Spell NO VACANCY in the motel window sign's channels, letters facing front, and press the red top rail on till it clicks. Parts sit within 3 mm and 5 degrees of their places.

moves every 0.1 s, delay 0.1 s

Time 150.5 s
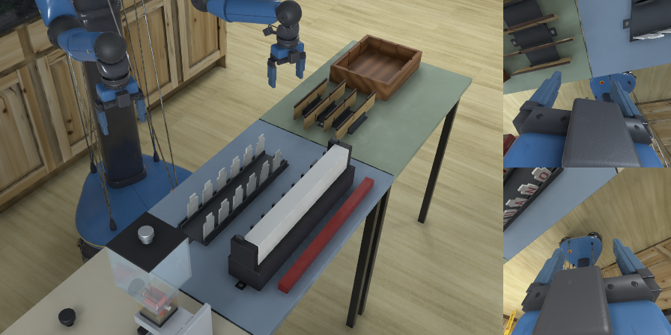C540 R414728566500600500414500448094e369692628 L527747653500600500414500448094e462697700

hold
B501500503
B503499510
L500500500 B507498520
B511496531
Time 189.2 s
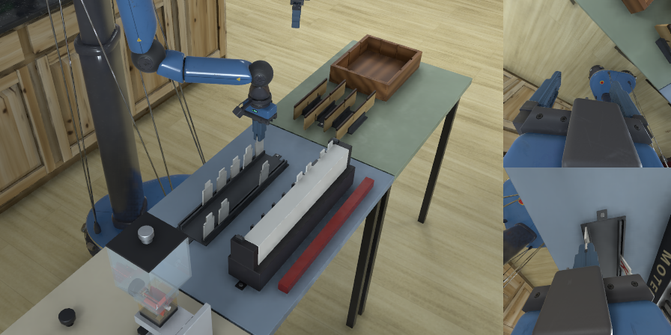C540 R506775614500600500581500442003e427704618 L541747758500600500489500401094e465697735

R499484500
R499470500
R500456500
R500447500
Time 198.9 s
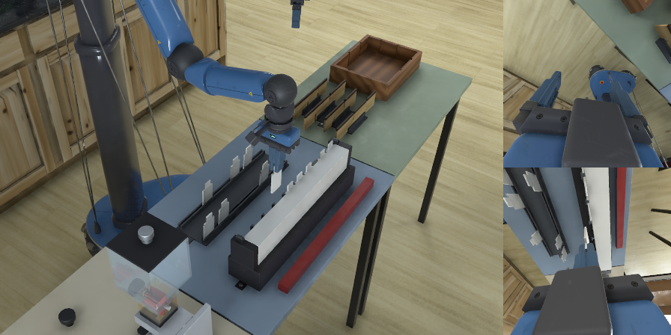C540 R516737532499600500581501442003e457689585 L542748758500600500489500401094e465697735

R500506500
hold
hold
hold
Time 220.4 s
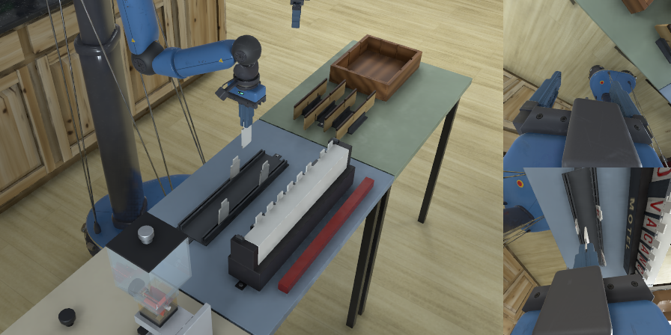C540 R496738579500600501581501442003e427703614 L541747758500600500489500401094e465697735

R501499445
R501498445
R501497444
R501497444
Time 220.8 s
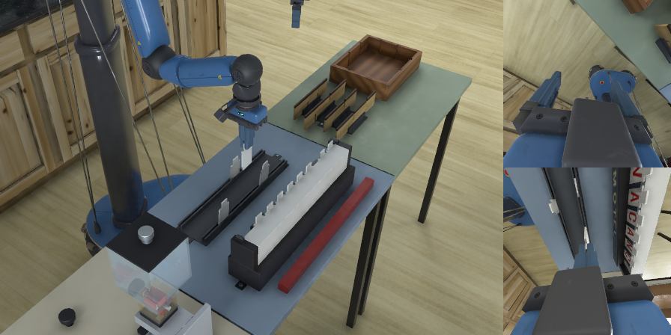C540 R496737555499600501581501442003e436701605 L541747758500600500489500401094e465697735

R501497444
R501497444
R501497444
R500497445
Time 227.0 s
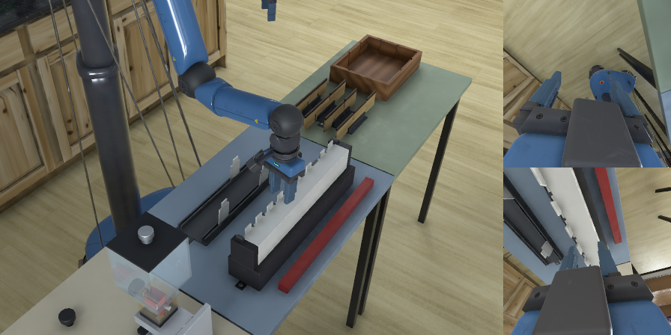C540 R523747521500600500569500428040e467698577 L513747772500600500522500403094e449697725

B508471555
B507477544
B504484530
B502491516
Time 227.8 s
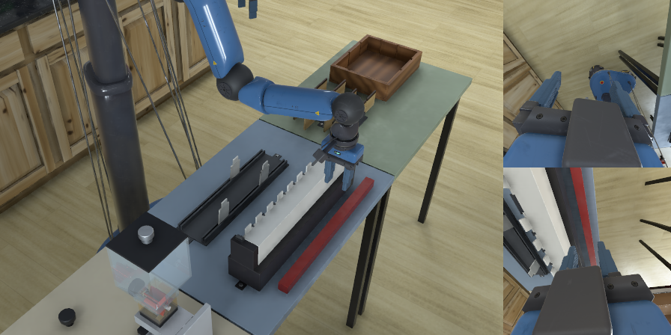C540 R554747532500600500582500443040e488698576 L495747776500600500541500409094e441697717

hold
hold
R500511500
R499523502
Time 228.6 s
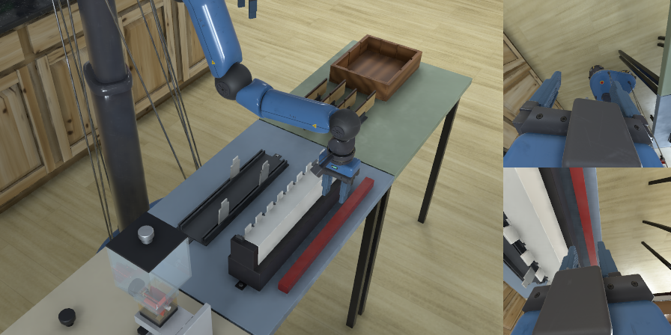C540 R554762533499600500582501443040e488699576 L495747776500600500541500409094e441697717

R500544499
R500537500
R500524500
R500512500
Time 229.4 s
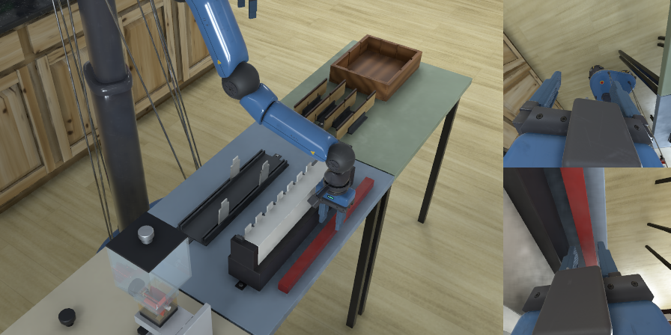C540 R554785533500600500582500443040e492696574 L495747776500600500541500409094e441697717

R500505499
R500510499
R500513500
R500513500
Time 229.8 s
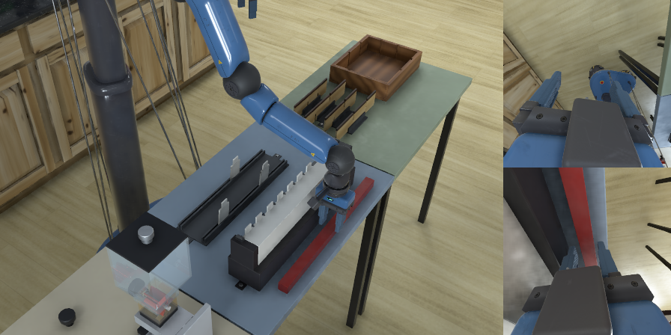C540 R554788533500600500582500443040e493696573 L495747776500600500541500409094e441697717

R500509499
R500505500
hold
hold
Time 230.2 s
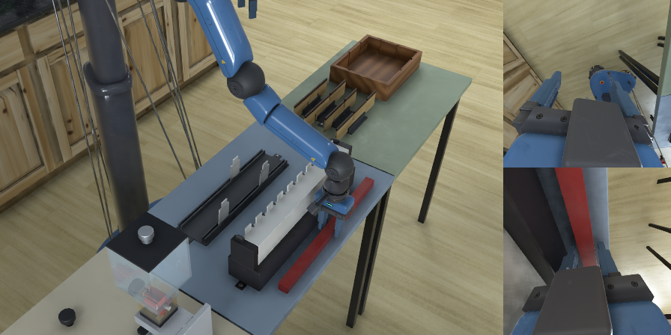C540 R554792533500600500582500443040e496695571 L495747776500600500541500409094e441697717

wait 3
R499500500
hold
hold
R500499500
hold
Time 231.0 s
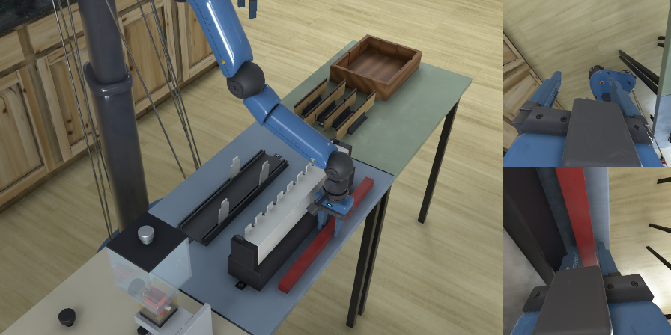C540 R554792533500600500582500443040e495695571 L495747776500600500541500409094e441697717

R500500500500500500460
hold
hold
hold
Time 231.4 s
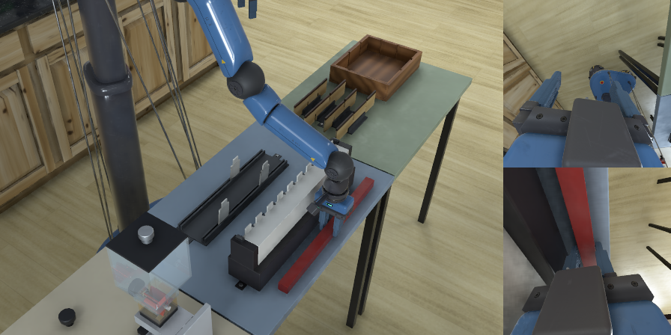C540 R554792533500600500582500443028e495695571 L495747776500600500541500409094e441697717

hold
hold
R500498500
R500492500
R499483500
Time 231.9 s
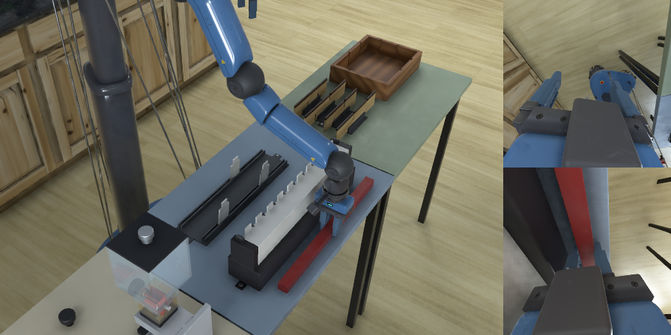C540 R554791533500600500582500443028e495695571 L495747776500600500541500409094e441697717

R499470500
R500459500
R500455500
R500454500
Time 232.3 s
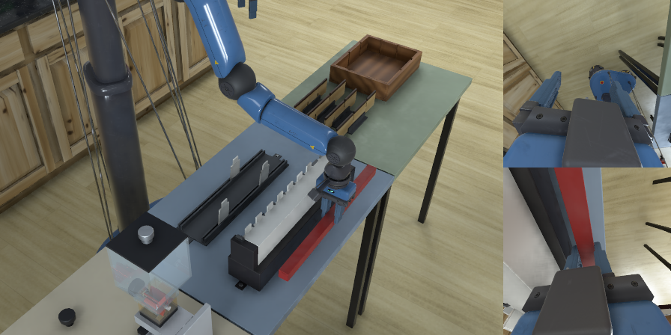C540 R554777533500600500582500443028e490698575 L495747776500600500541500409094e441697717

R500453500
R498454501501500500500
R490458504
R481465507
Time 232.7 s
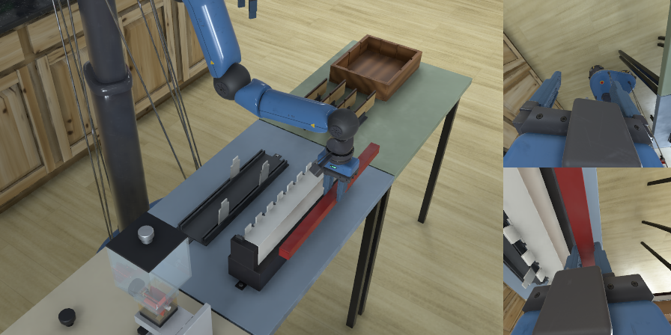C540 R553757533500600500582500443028e487699577 L495747776500600500541500409094e441697717

R470478511
R463490514
R459498515500501500500
R461500515
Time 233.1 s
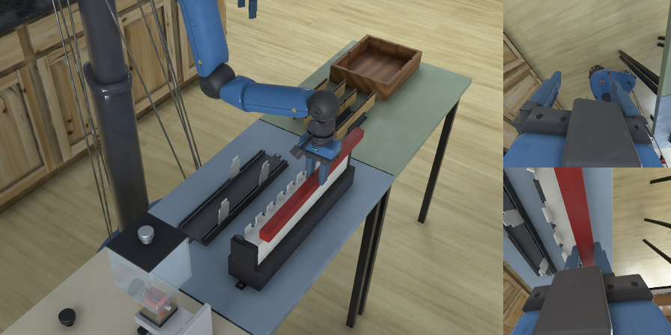C540 R539749538501600500582500443028e477702583 L495747776500600500541500409094e441697717

R468504512
R476508509
R487509505
R496507501
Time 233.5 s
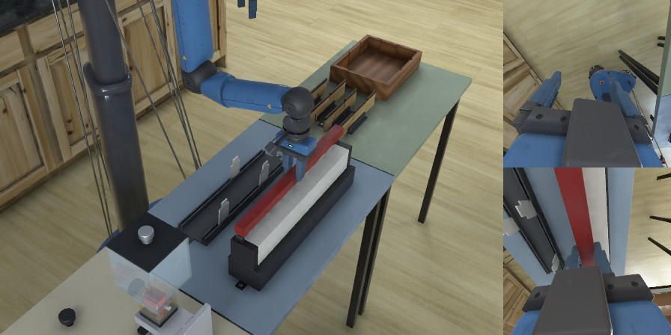C540 R527751543501600500582500442028e465704591 L495747776500600500541500409094e441697717

hold
hold
hold
hold
R500501500
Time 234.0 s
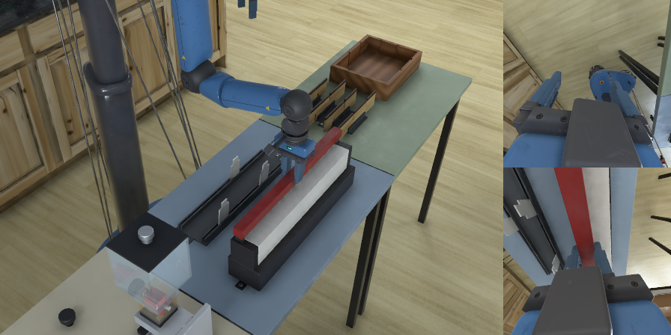C540 R526753543500600500582500442028e464704592 L495747776500600500541500409094e441697717

R500504500
R500505500
R500506500
R500507500
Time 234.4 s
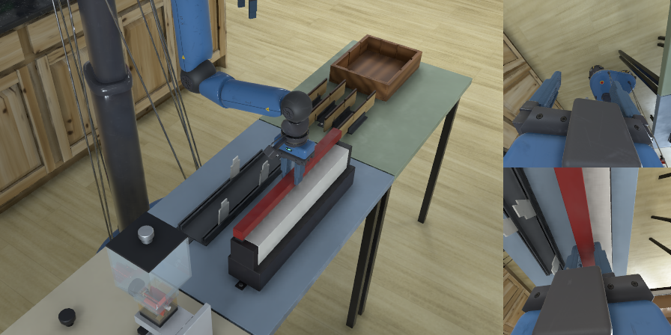C540 R526754543500600500582500442028e464704592 L495747776500600500541500409094e441697717

R499508500
R499508500
R500509501
R500513501500500500500
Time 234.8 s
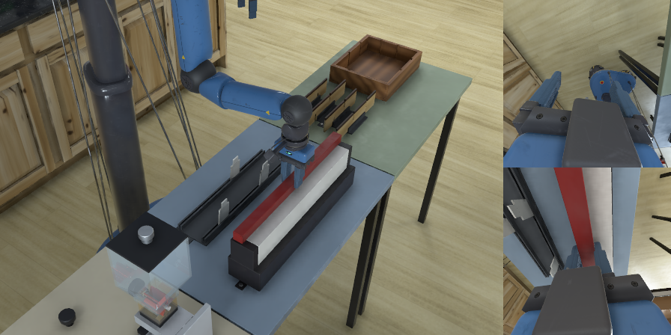C540 R526757543500600500582500442028e464704592 L495747776500600500541500409094e441697717

R499516501
R499519500
R499521501
hold
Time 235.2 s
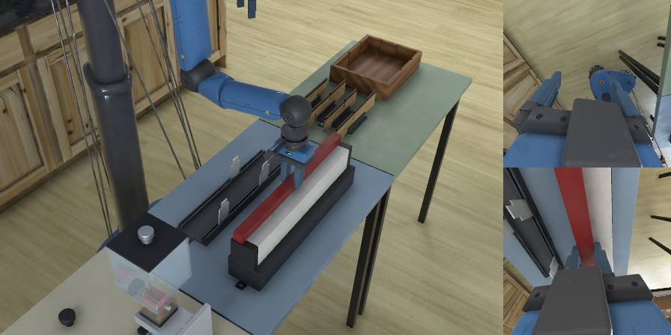C540 R527757543501600499582499442028e464704592 L494748776500600500541500409094e441697717

R499520501
R499514501
R499507501
R499501501
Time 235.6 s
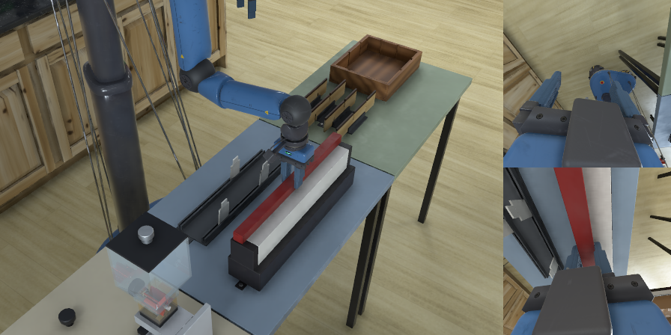C540 R527757543501600499581498442028e464704592 L494748776500600500541500409094e441697717

R499497501
R499496501
hold
hold
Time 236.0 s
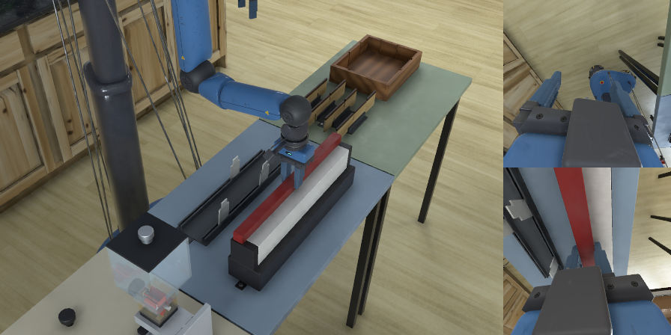C540 R527757543501600499581499442028e463704593 L495747775500600500541500409094e441697717

R499496501501500501532
hold
hold
R499498501
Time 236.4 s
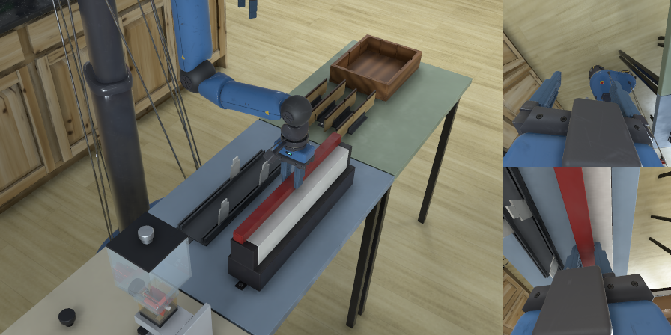C540 R527757543501600499581499442034e463704593 L495747776500600500541500409094e441697717

hold
hold
R500499499
R500493499
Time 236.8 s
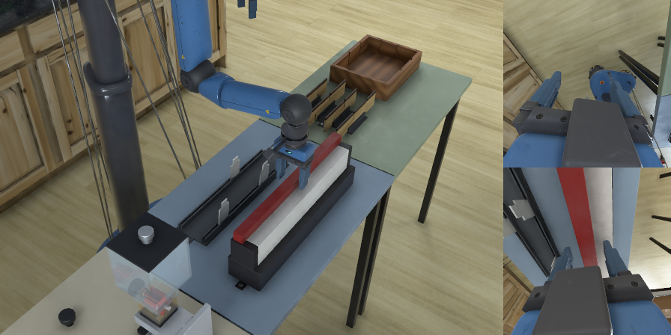C540 R526756543500600500582500442060e463704592 L495747776500600500541500409094e441697717

R500484499499500499500
R501475499497500496500
R502471499495500493500
R502471499493500490500
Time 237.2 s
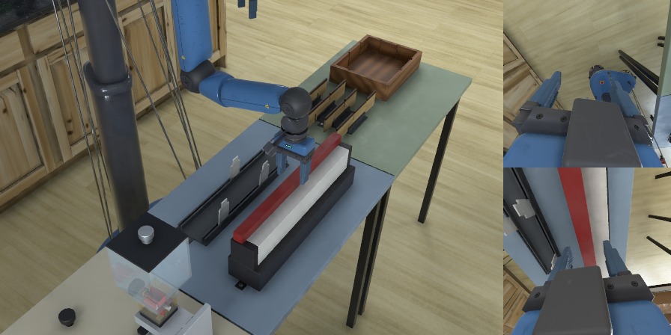C540 R527750543503600498581496442060e463704593 L495747776500600500541500409094e441697717

R502474498492500489500
R502480498493500491500
R502485499495500493500
R501490499497500495500
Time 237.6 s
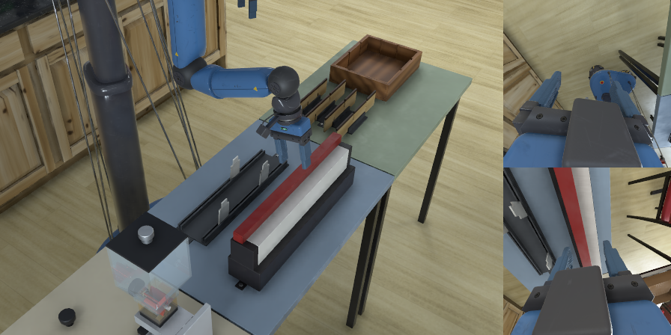C540 R528738542517598487580478443060e457704597 L495747776500600500541500409094e441697717

R501495499
hold
hold
hold
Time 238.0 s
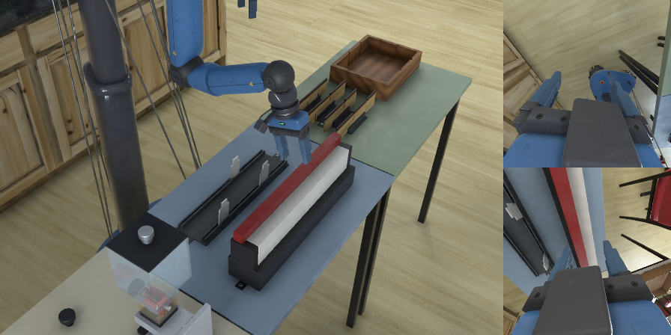C540 R528735542522596485578473444060e456704598 L495747776500600500541500409094e441697717

hold
hold
hold
hold
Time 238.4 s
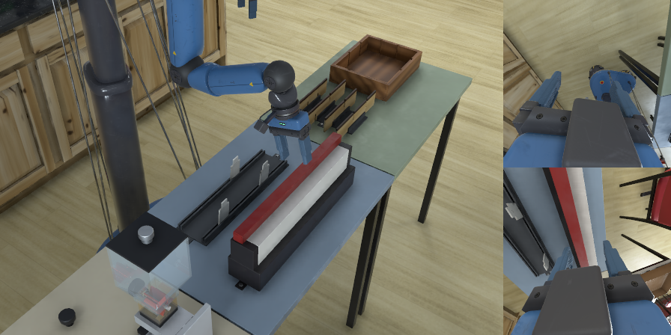C540 R528736542522596485579474444060e456704598 L495747776500600500541500409094e441697717

hold
hold
hold
hold
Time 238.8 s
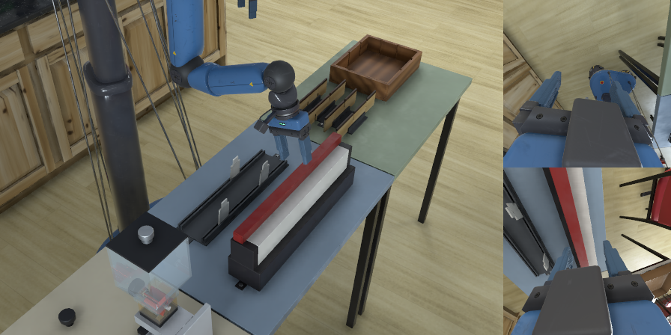C540 R528736542522596485579474444060e456704598 L495747776500600500541500409094e441697717

done
